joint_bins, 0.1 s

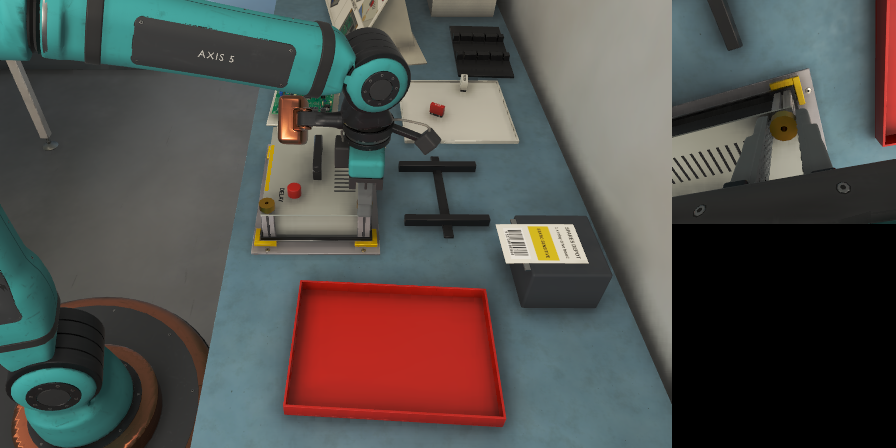R joints -20 -6 114 0 71 -163, 552 181 76, 0 0 -100, 5 -100 0, 23. Camera 582 -466 671, -8 70 -70, 99 11 0

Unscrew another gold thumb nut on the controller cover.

128 128 128 128 128 131 0
